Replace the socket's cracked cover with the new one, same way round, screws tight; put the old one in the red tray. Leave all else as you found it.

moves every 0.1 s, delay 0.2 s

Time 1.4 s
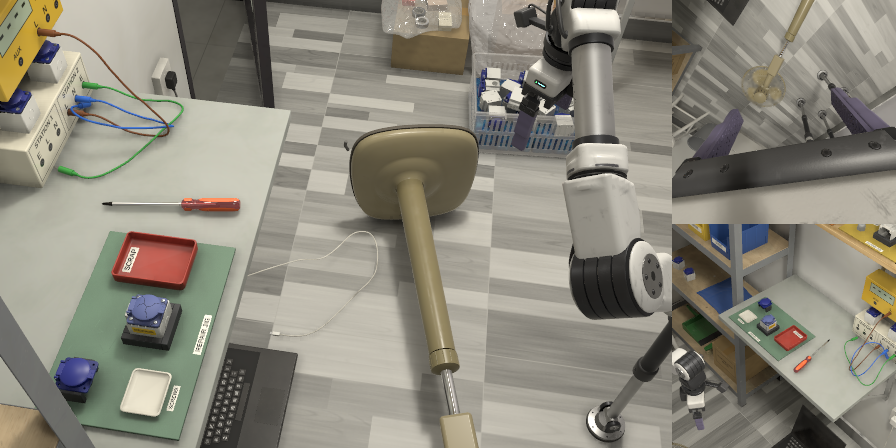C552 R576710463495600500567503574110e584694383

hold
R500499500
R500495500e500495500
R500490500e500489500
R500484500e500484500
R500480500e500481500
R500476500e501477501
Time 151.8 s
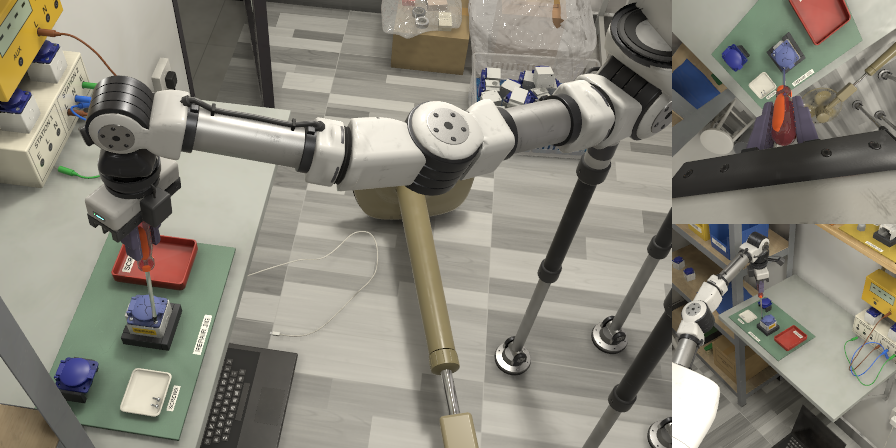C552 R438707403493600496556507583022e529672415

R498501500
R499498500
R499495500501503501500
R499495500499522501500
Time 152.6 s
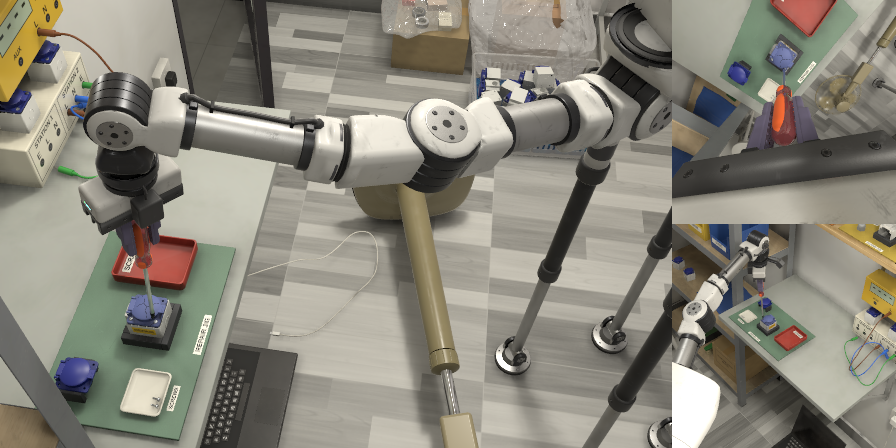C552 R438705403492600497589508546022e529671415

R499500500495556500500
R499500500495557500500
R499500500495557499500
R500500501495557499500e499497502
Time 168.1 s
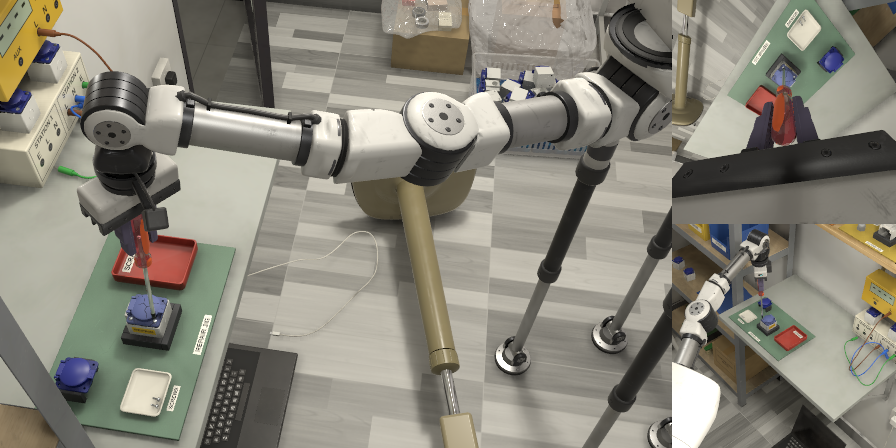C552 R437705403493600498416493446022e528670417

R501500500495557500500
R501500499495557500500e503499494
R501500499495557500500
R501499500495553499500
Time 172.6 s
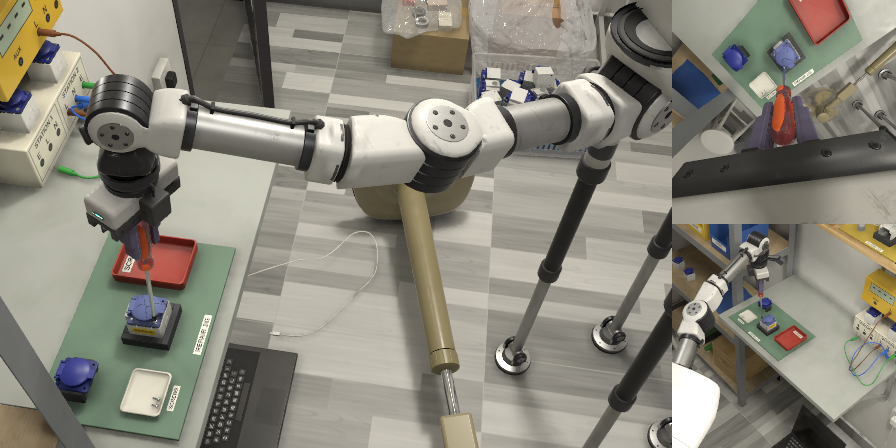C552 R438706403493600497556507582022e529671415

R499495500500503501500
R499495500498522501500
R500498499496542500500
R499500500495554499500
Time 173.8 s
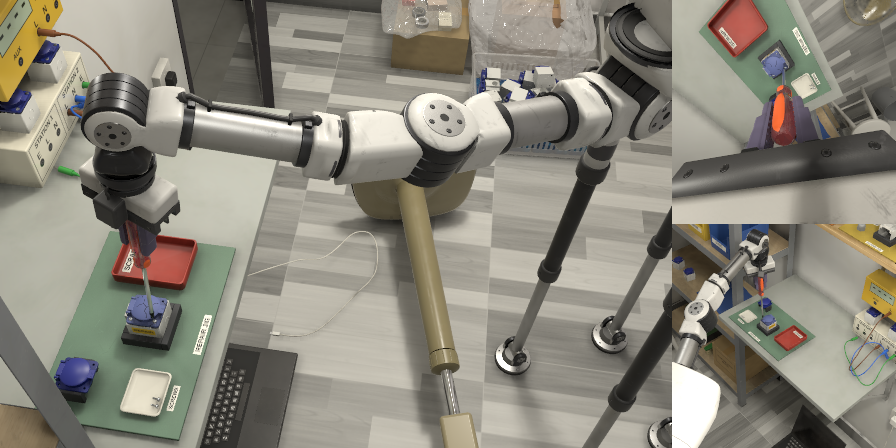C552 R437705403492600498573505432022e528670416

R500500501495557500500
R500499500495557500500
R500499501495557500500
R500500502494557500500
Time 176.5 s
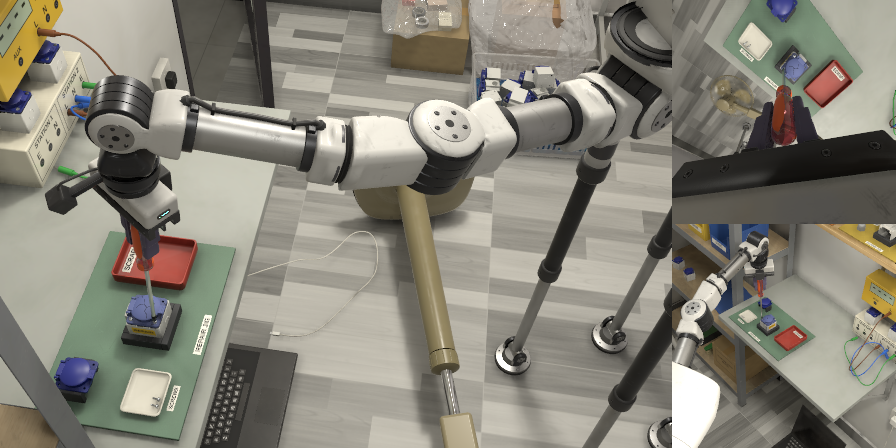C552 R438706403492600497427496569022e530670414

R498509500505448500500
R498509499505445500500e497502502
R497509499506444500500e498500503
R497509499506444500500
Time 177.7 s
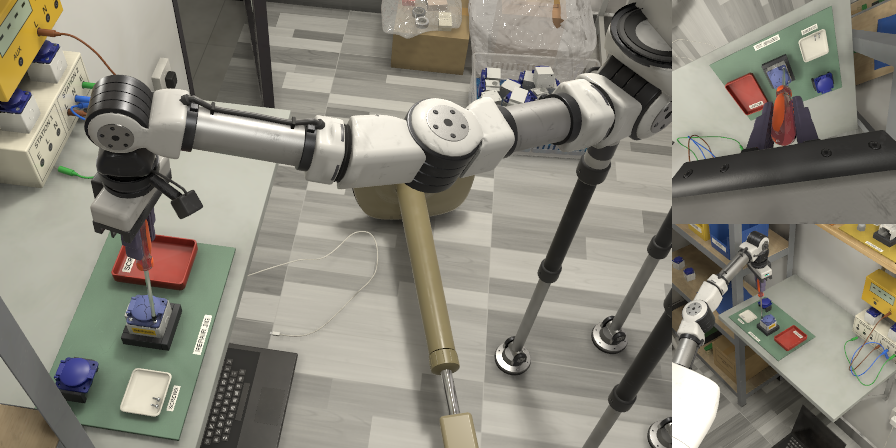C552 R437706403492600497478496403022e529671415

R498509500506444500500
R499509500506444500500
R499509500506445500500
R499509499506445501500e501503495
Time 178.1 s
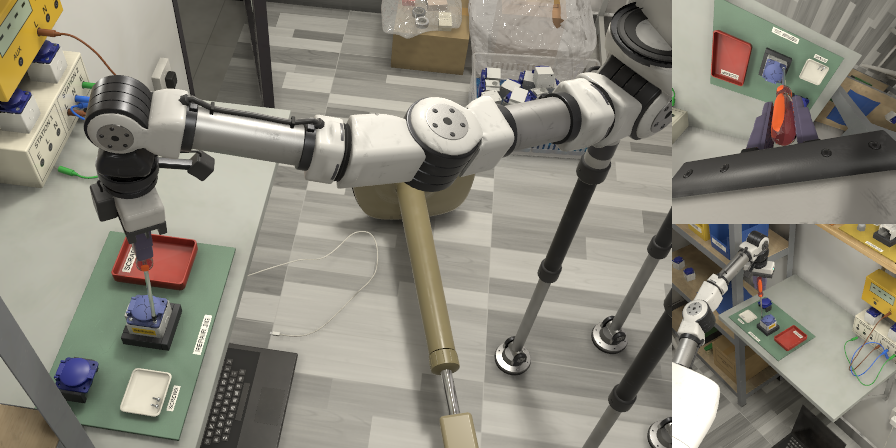C552 R437706403492600497560502420022e529671415

R498509499506444501500e501502497
R498509500506444501500
R498509500506445501500
R498509500506445501500
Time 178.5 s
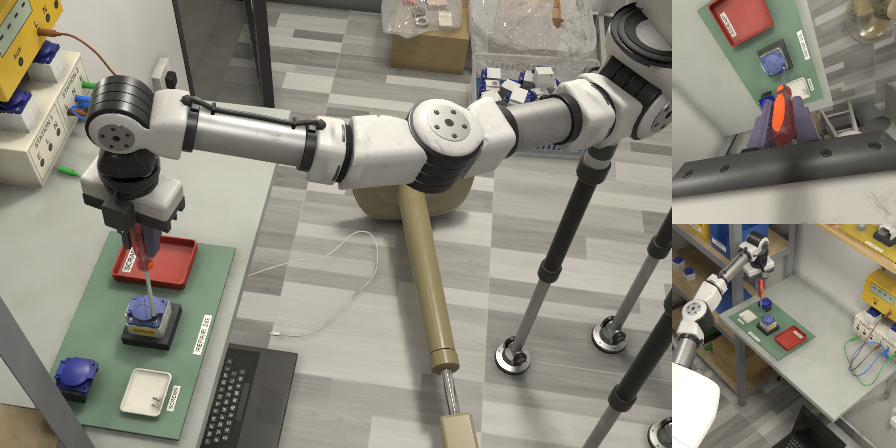C552 R438706402492600497597507475022e529671415

R497509499506445501500
R497509500506448501500
R497509500504466501500e501502497
R497509500502486501500
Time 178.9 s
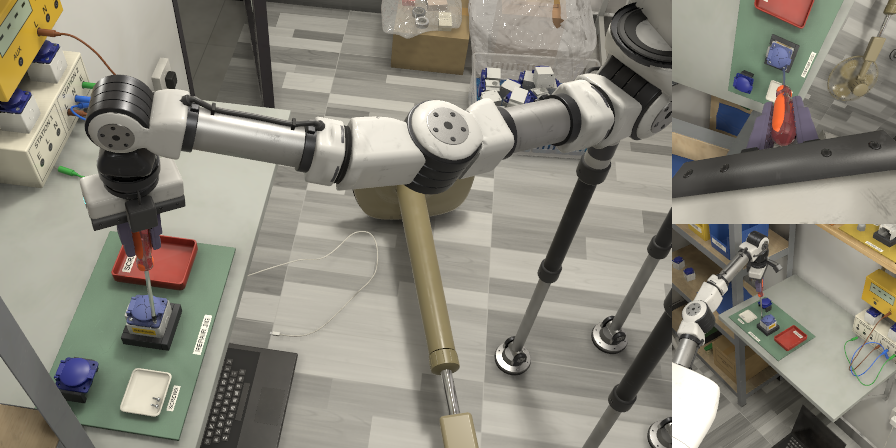C552 R438706403492600497582508557022e529672415

hold
hold
R498503500
R498496500
R499486498500499502500
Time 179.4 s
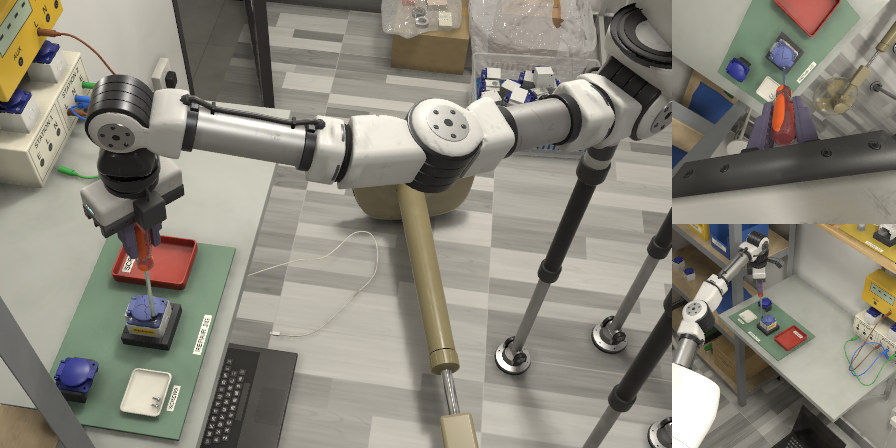C552 R438706403492600497574508566022e529671415

R500478495499498504500
R499483485499494505500
R495497478499492506500
R492515473499491506500
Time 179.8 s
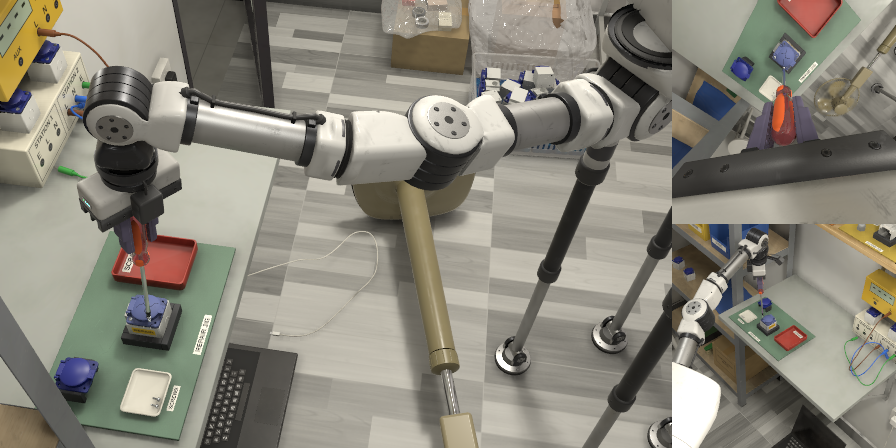C552 R438701402490599496573510567022e530669415

R490527473498492506500
R491531476499493505500
R493530480499495504500
R496525487500497502500
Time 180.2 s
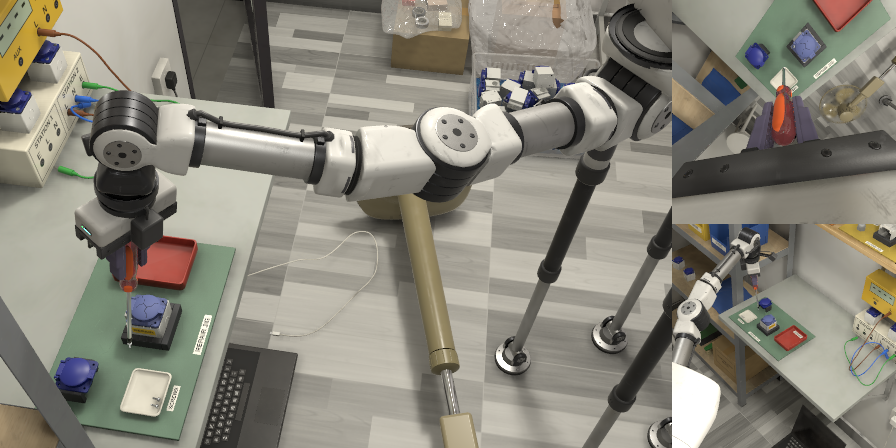C552 R434707391481598492563518576022e532673410

R500519493500499500500
R504511496500500498500
R508504496501500497500
R510501496501500496500
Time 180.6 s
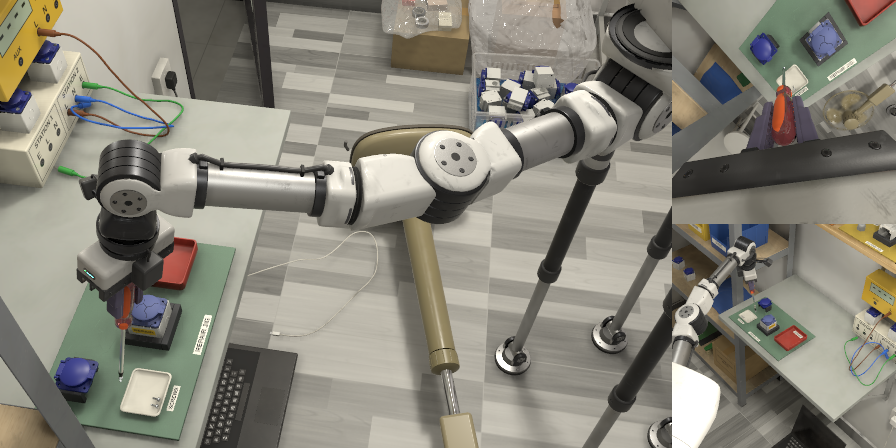C552 R433716386480598492560519578022e532678408

R511501495501500496500
R511501495501500496500
R511501495502500496500
R510501495502500496500
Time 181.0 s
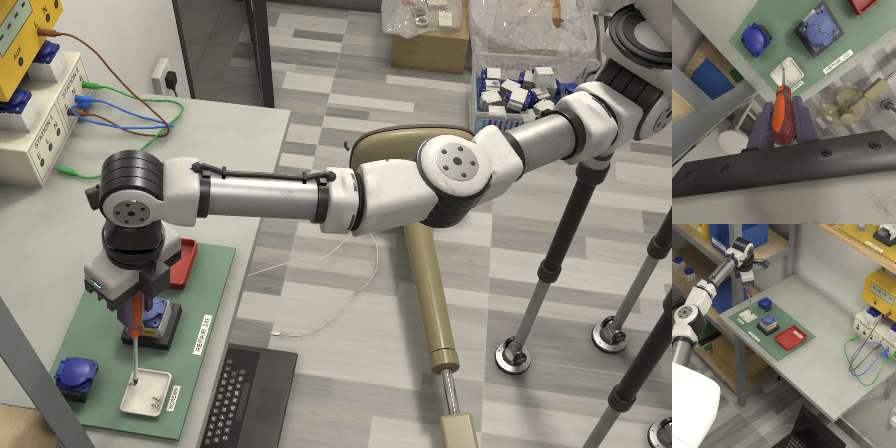C552 R437717384484598493560515578022e533678407

R510501496501500497500
R508500497501500497500e505497496
R508500496e502496496
R507499496501500498500
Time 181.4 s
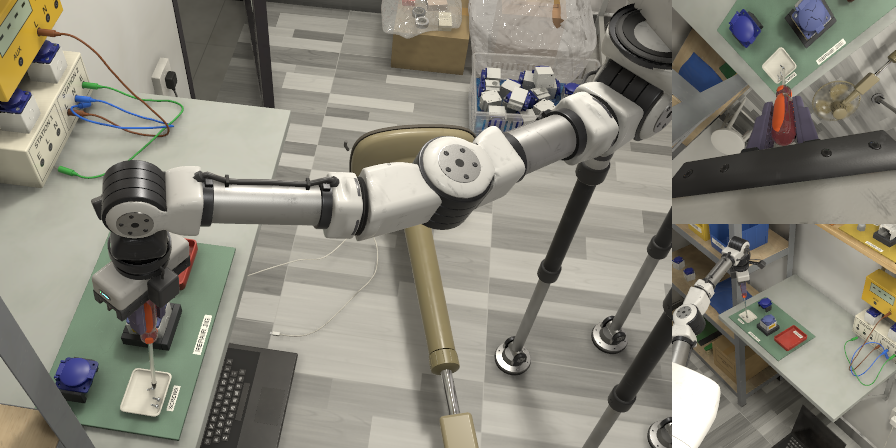C552 R441718382489599495561511579022e534678406

R507499497501500498500
R506494498
R505493499500500498500
R502491500
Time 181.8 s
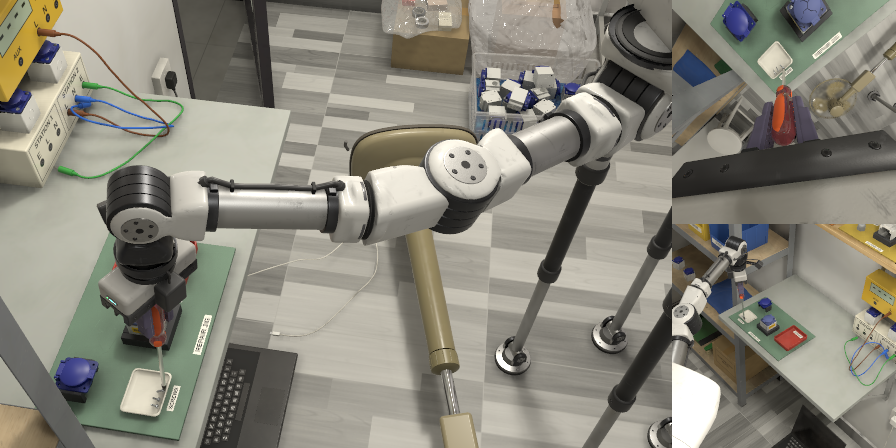C552 R444717381493600497561507579022e535677404

R501492500
hold
hold
hold
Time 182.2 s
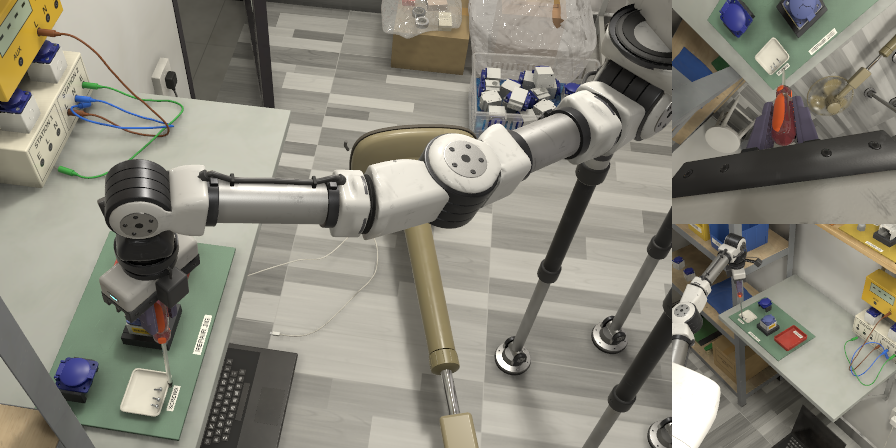C552 R445714381494600496561507579022e534675405

R499497501499508500500
R499493503498517501500
R498488506497530501500
R497485507496539500500
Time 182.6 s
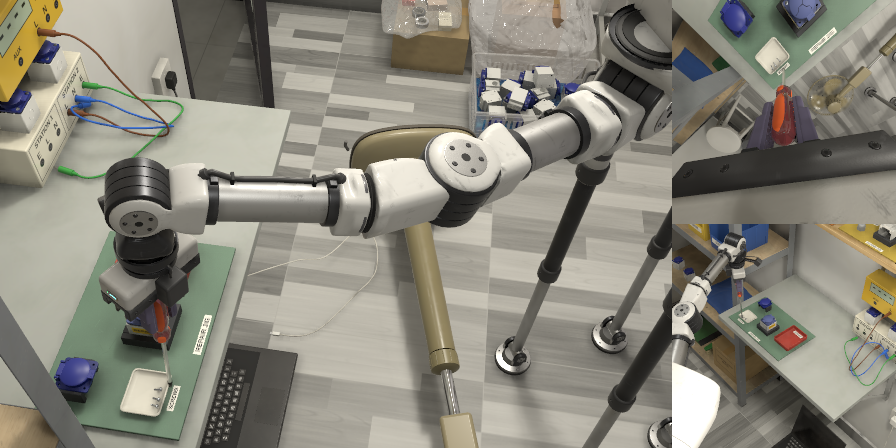C552 R445714380494600496564507576022e534675406

R495484509496545500500
R495484509496546500500
R496484508495546500500e498489507
R496484509494546500500e497488507
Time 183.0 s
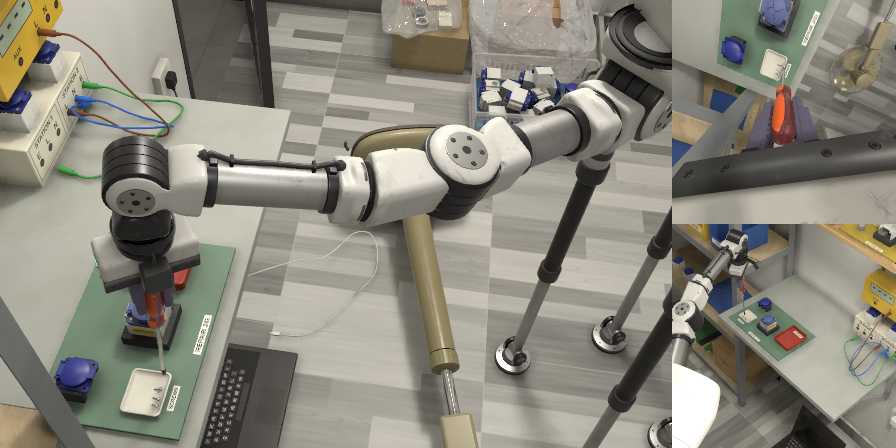C552 R444708383491600496593510535022e534673407

R496487510494547500500e497491506
R494492511495547500500e496495508
R493496512494547499500
R492499513494546499500
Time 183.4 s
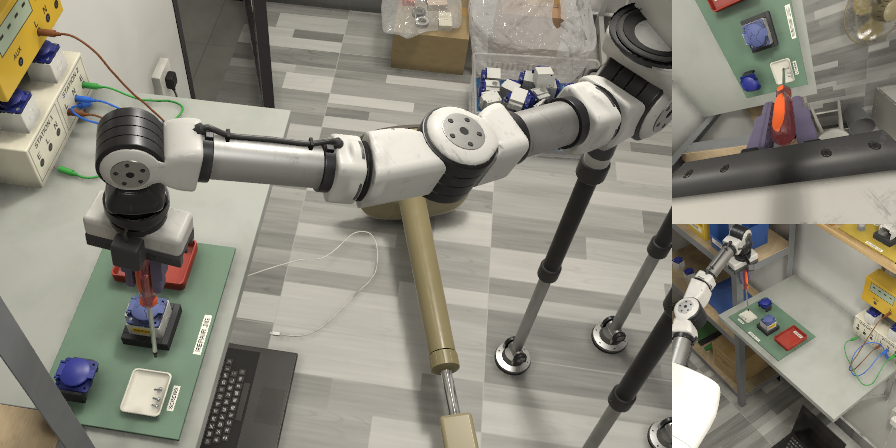C552 R442702388489599496592508461022e532668411

R492500514494546500500
R492500514494546500500
R493500512493547500500
R493500513493547499500
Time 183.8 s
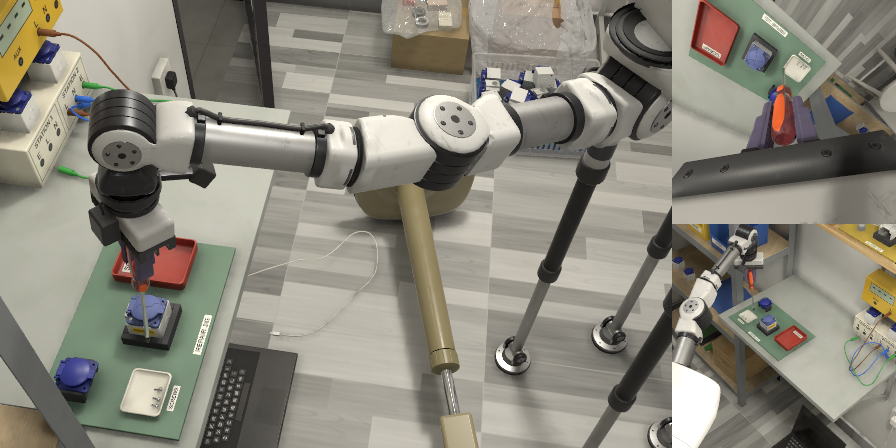C552 R439701392488599496556503417022e531668414

R493500514493546499500
R493500515493546500500e496497506
R493500513493546500500e499497504
R494500512493546500500
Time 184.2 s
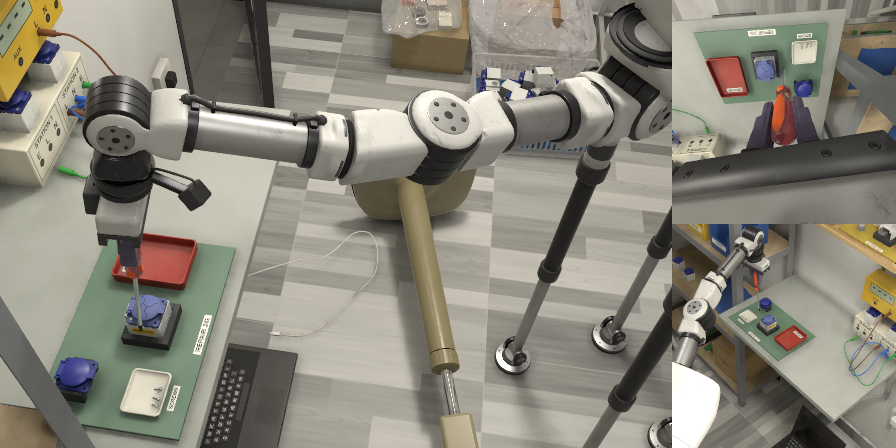C552 R436701398487599495493494400022e529669417

R494503513493546499500
R494507512493544499500
R495508509495535499500
R496506505496524500500
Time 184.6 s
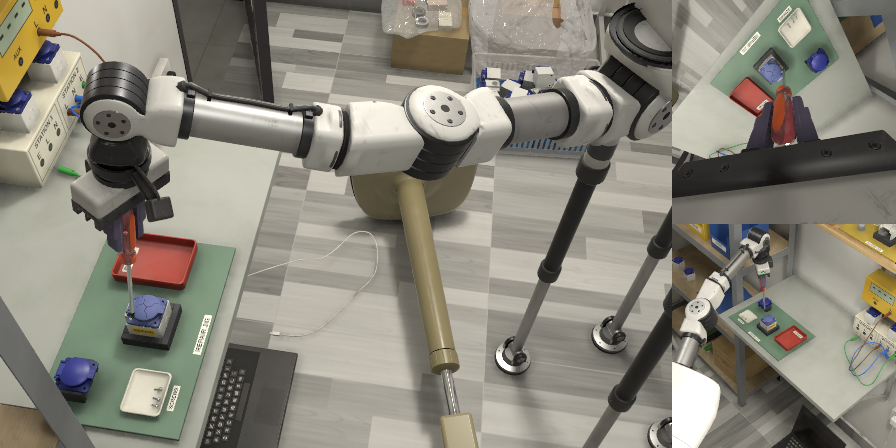C552 R433702403486599495433487427022e528668418

R498503502498513500500
hold
hold
hold
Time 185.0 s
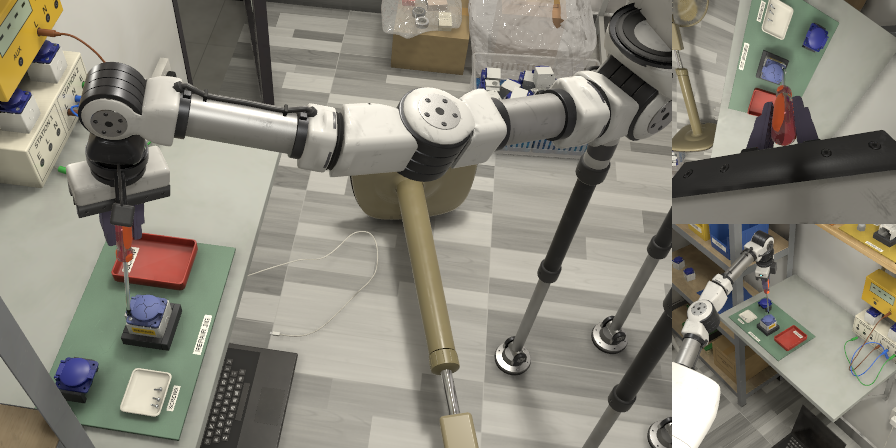C552 R431705406485599495410485458022e527670419

R501499501
hold
R501500501
R501502500
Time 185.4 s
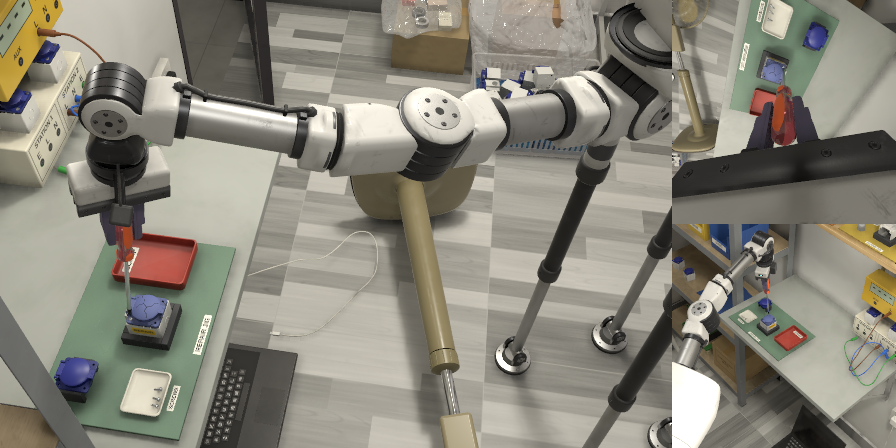C552 R432704406485599495411485458022e527670419

R500506499
R499509499
R498511499
R498510500501497500500
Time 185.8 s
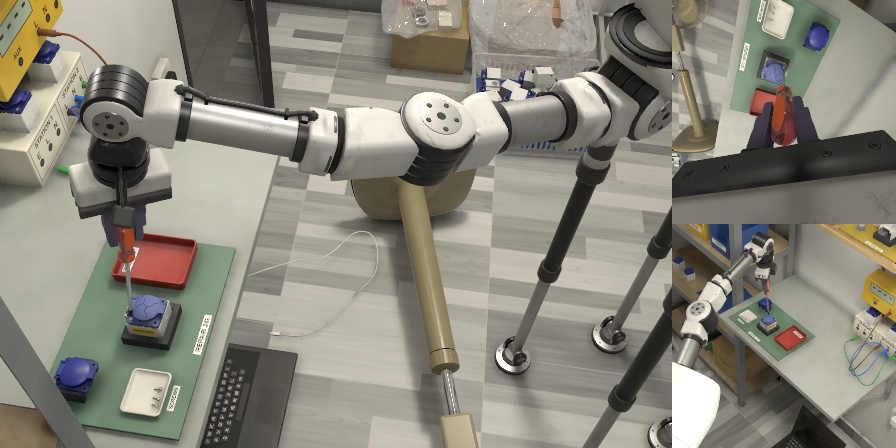C552 R432706406485599495411485458022e528671418

R498510499504478501500
R498508499508457501500e499501500
R497508499510445501500e499500503
R497508499510442501500
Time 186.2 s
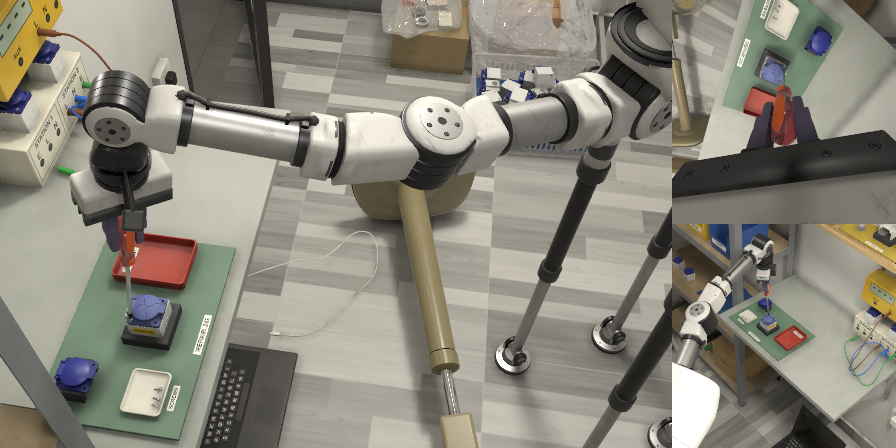C552 R432707406484599496427485434022e528672417

R498508500510442501500
R499508499510442502500
R499508499511442502500
R499508498511442502500e499502497
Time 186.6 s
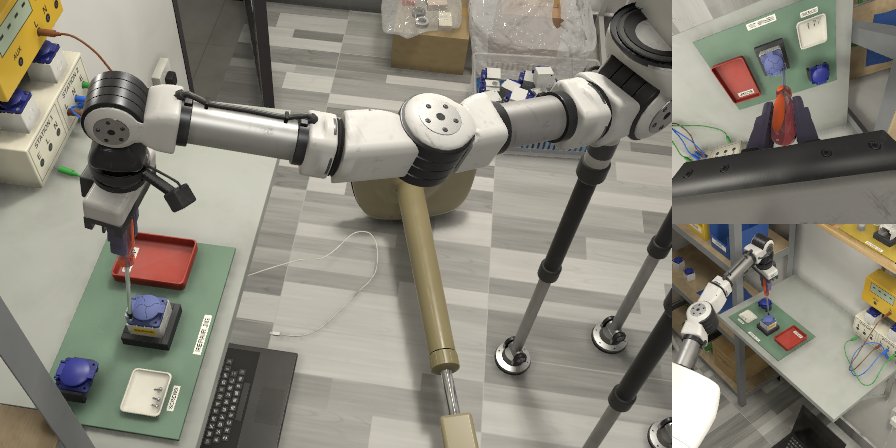C552 R431707405485599495488493401022e527672418

R498508500511442501500e501501500
R498508500511442501500
R498508500511443501500
R499508500510443502500
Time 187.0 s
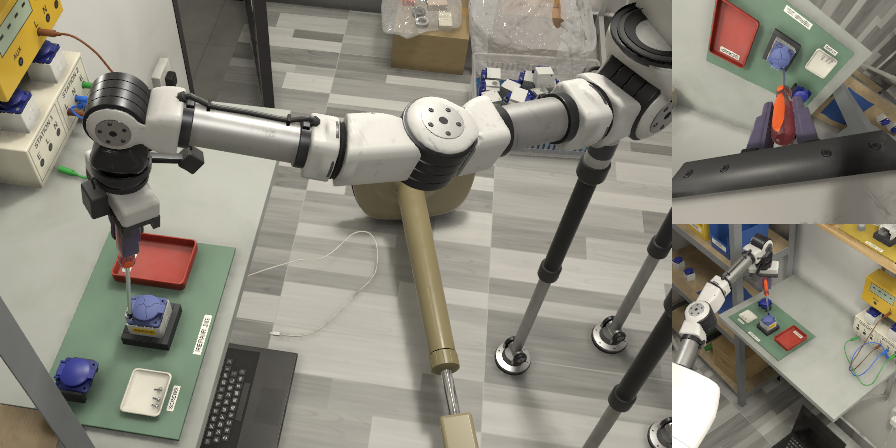C552 R432707405484599495571508430022e528672417

R499508501510442502500
R498508500511442502500e502503497
R498508500511442502500
R498508501511442502500
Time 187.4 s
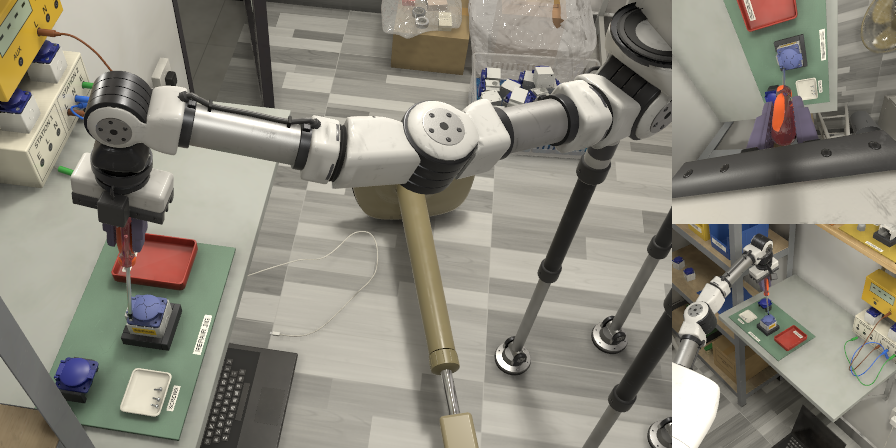C552 R432707405484599494599515493022e528673416

R497508501510442502500
R497508500510446502500
R497508500507465502500
R497508500503485501500
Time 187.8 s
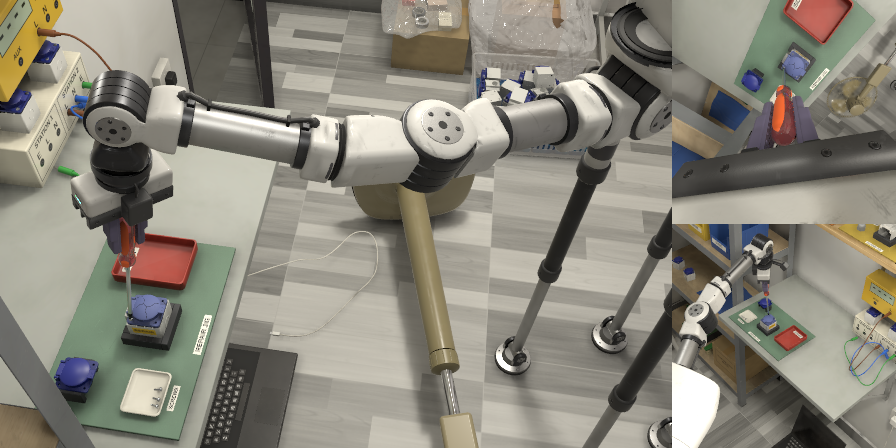C552 R432707405485599494572515567022e528673416

R497508500501496501500
hold
hold
R497504500
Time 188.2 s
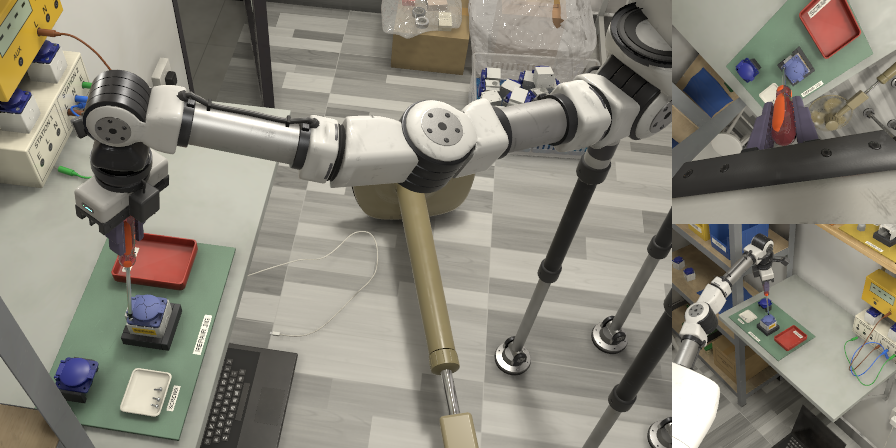C552 R432707405485599494556513582022e528673417

R498500500
R499497500
R499494500500504501500
R500494500497522500500e501493501
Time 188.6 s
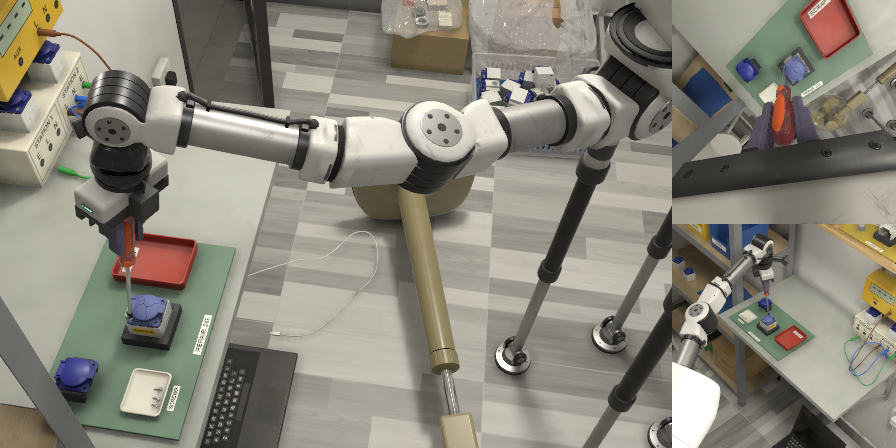C552 R432707405485599495556513582022e528673416

R500497500493543499500e501494500
R499500499491554498500
R499500500491556498500
R499500501491556498500
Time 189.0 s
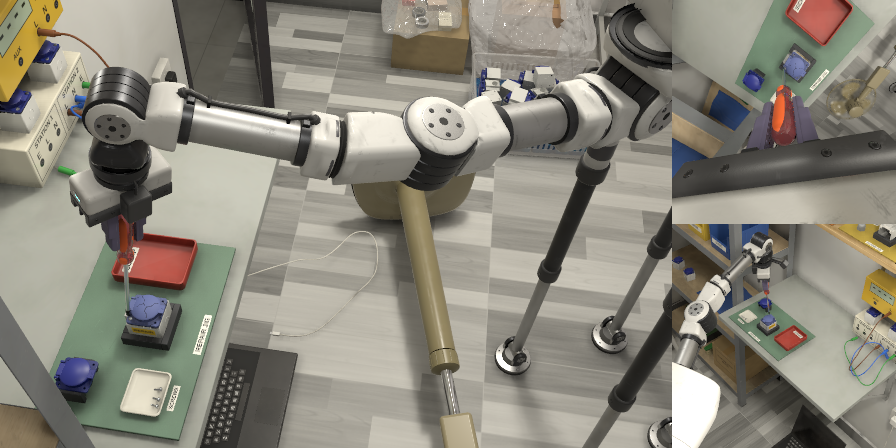C552 R432706405484599495588516544022e528671417

R500499500490556498500
R500499500490556498500
R499500500491556498500e501497502
R499500501491556498500
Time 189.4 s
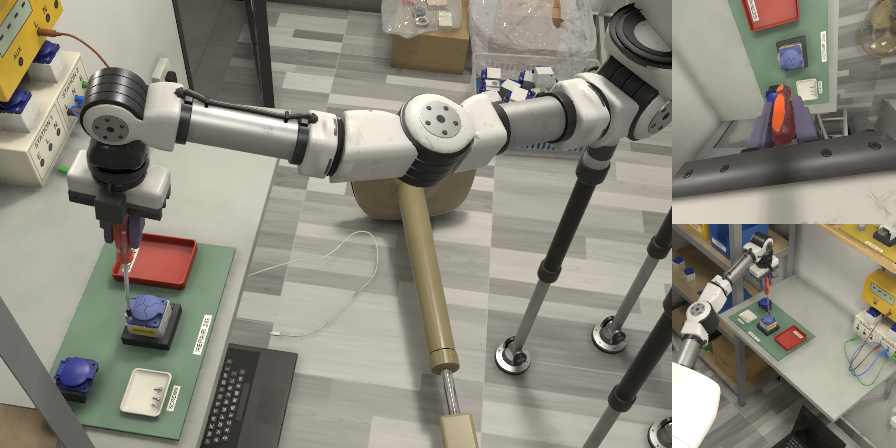C552 R431706405485599495593513465022e527671418

R499499501491556499500
R500500501491557498500
R500500500490557498500
R500500501490556499500
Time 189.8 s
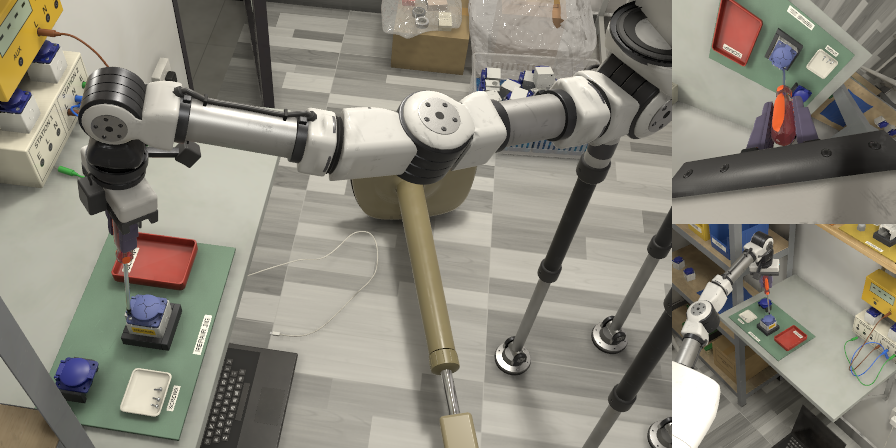C552 R431706405485599496539503408022e527671419

R500500501491556499500e501498500
R501500501491556498500
R501499501490556498500
R501500501490557498500
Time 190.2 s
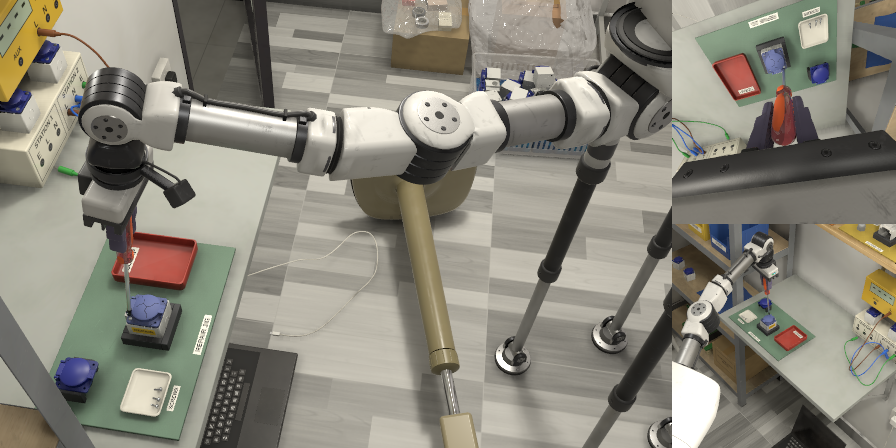C552 R431706406485599496471492405022e527671418

R501500500491557498500
R501500500491556498500
R501500500491556499500e502498495
R501500500490556499500
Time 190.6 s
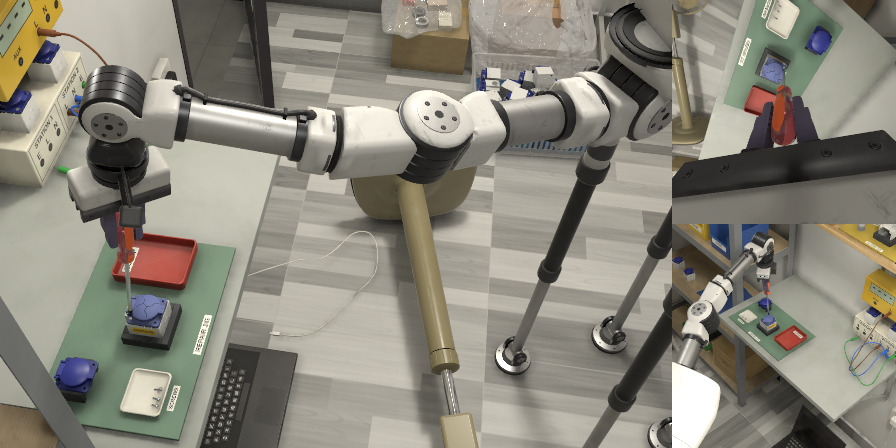C552 R432706406486599496407485466022e527671419

R502500499490557498500
R501500500491557498500
R501500500492553498500
R500500500494534499500e502497498
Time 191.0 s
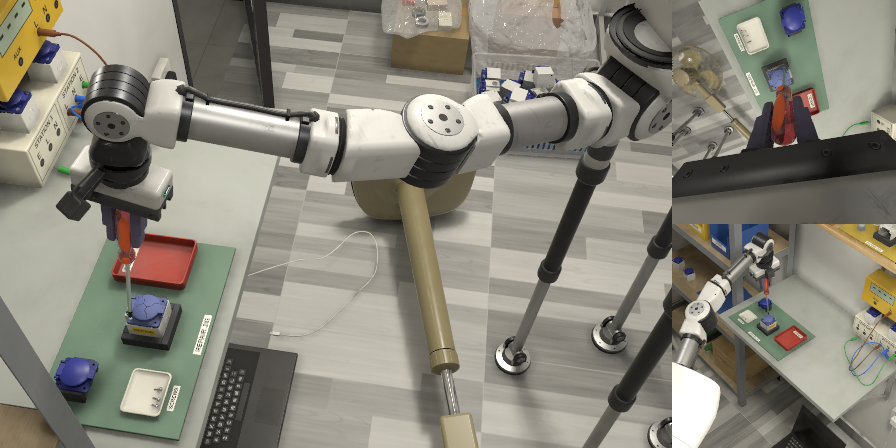C552 R432706406485599495412489545022e528671417

hold
R500499499500502500500
hold
hold
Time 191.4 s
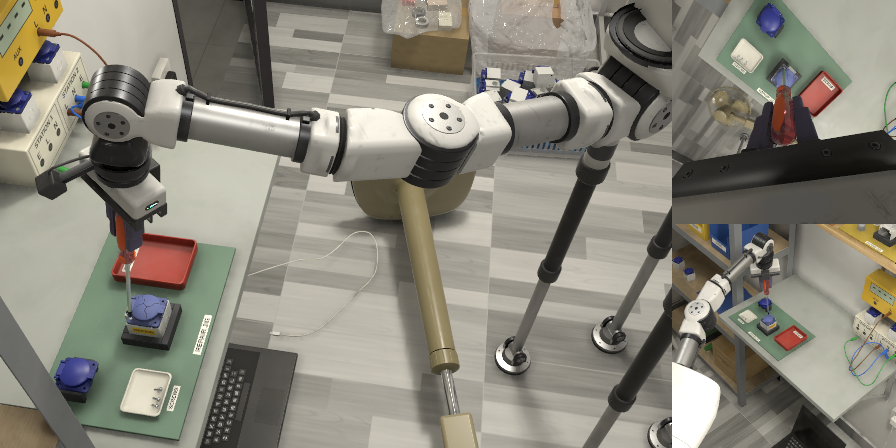C552 R432706406485599495429493570022e529670416

R500500501
R500502501
R499504501
R499507500
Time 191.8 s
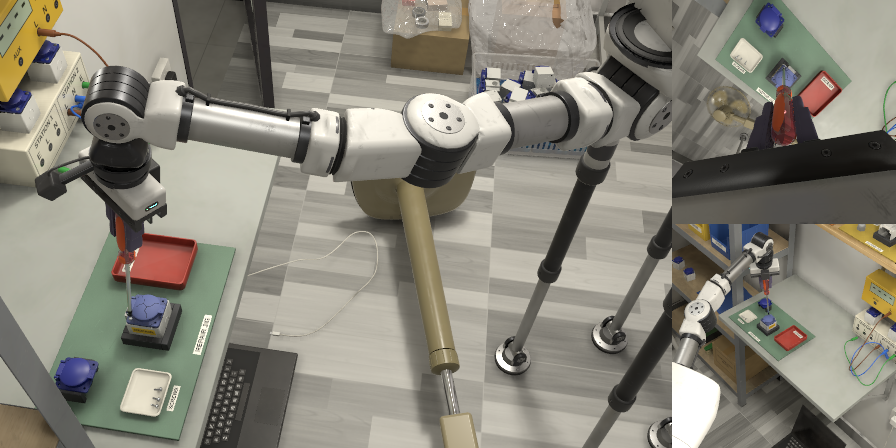C552 R432706406485599495429493570022e528670416

R499508500
R499508500501497500500
R498509500504478500500
R497509500507457501500
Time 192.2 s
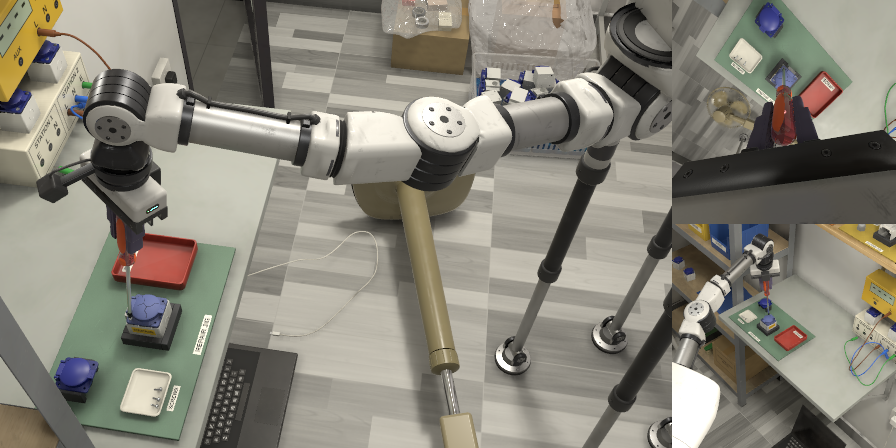C552 R432707406485599495429493570022e529671416

R497509500509446501500
R497509499510443502500
R498509499510442502500e498502499
R498509499510442502500e499501499
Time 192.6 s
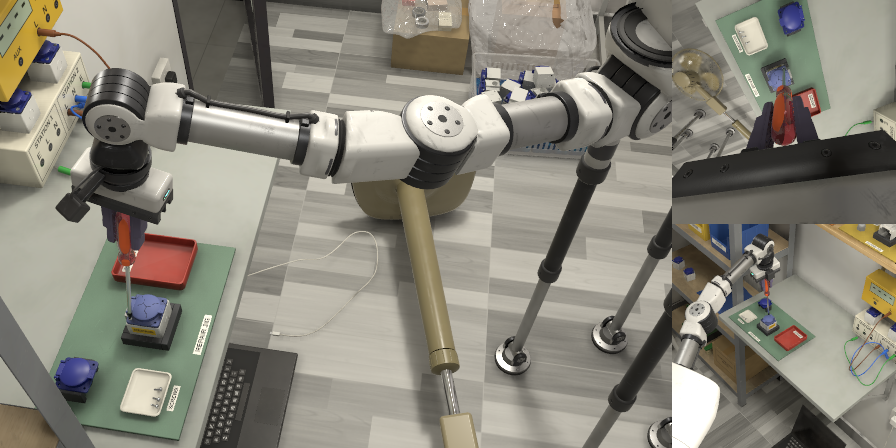C552 R432707406485599495401485509022e528672417

R497509499511442501500e499502503
R497509499511442501500
R498509500510442501500
R498509500510442501500
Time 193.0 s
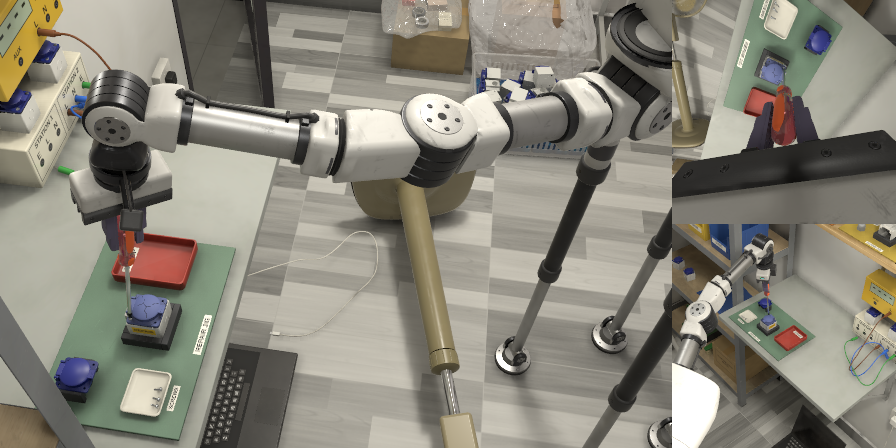C552 R431707406485599495420485441022e528671417

R498509499511442502500
R498509499511442502500
R499509499511442502500e500502497
R498509500511443501500e501501500
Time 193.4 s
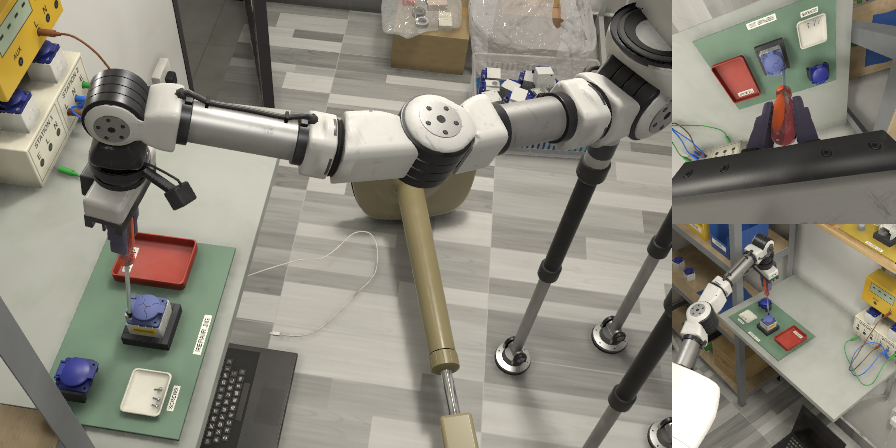C552 R431707406484599495498494400022e528672417

R498509500511443502500
R498509500511442502500
R498509500511442502500
R498509500512442502500
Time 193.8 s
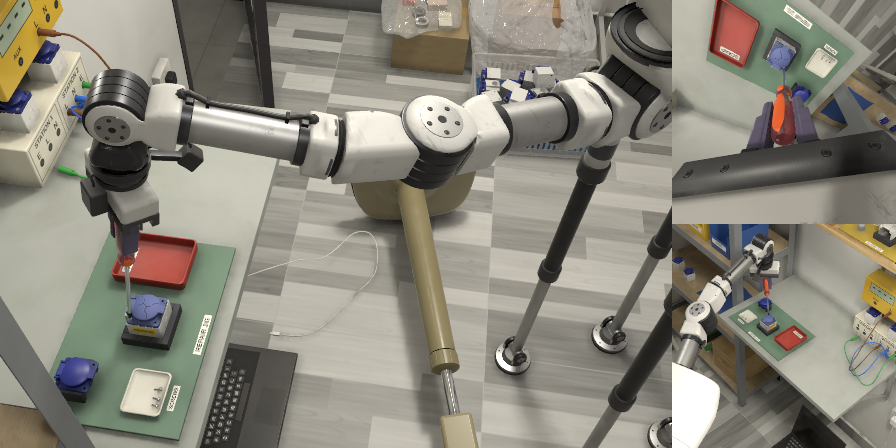C552 R432707405484599494570507429022e528672417

R498509500511442502500e501503498
R498509500511443502500e501503498
R498509501511443502500e500504498
R497509501511442502500e501505498
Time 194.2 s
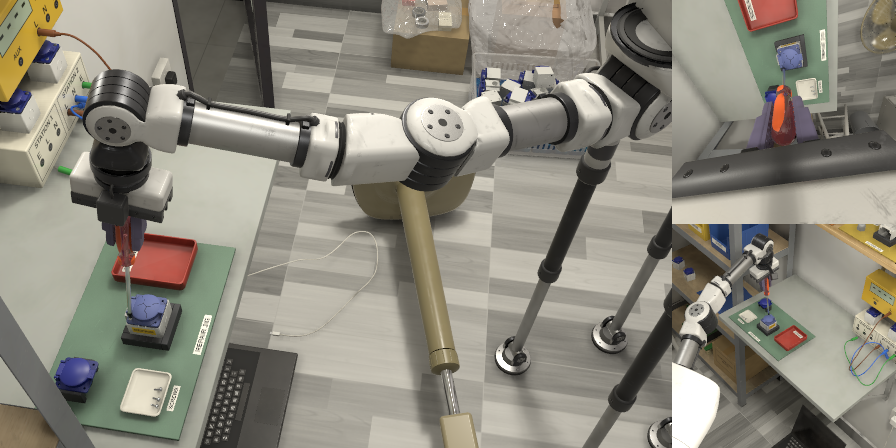C552 R432707405484599494599515493022e528672417

R497508501511442503500e499505497
R497508500510446503500e500505497
R497509500507465502500e501505497
R497509500504485501500
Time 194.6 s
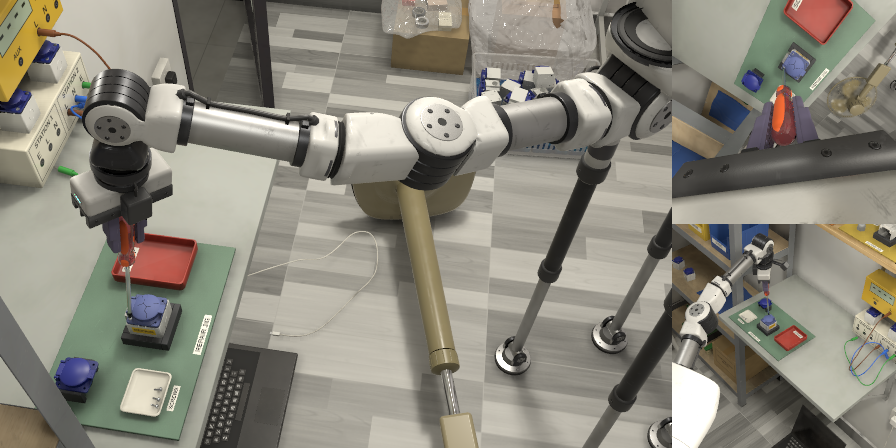C552 R432707405485599494572515567022e528672417

hold
hold
R497504501
R498500501
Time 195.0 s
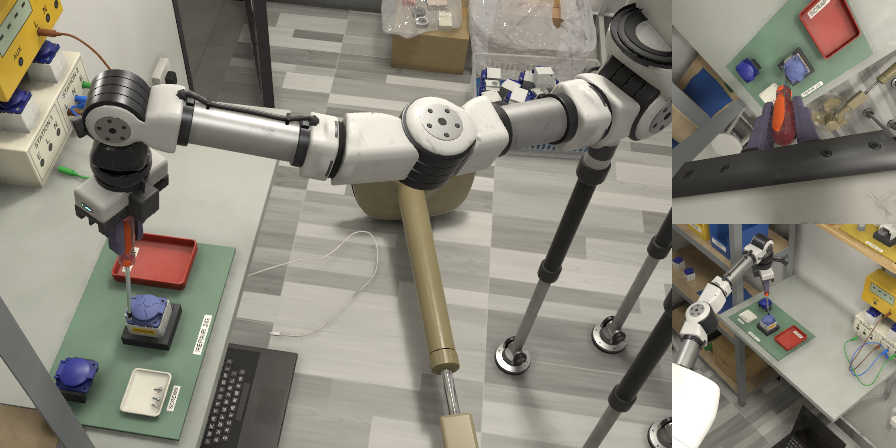C552 R432707405485599494556513582022e528672417

R498497501
R499495501500503501500
R500495501497522500500
R500497499493543499500
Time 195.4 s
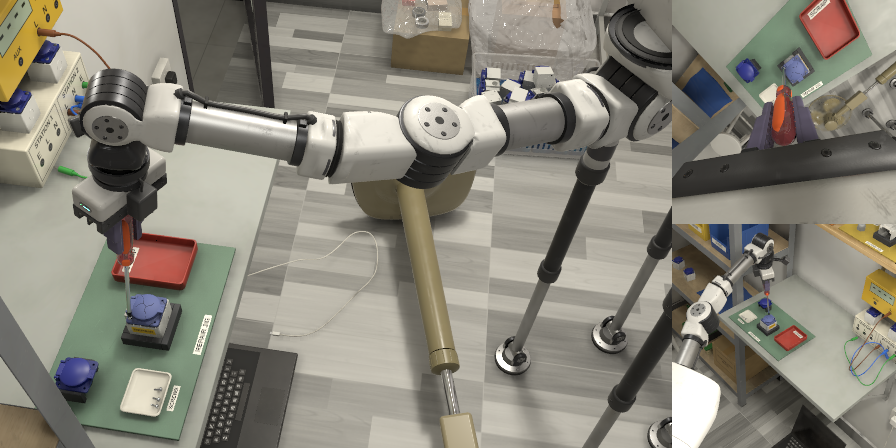C552 R431706406485599495557513581022e527672418

R500500499491554499500
R499500500491556498500
R499500500491556498500e499496503
R499499501491556498500
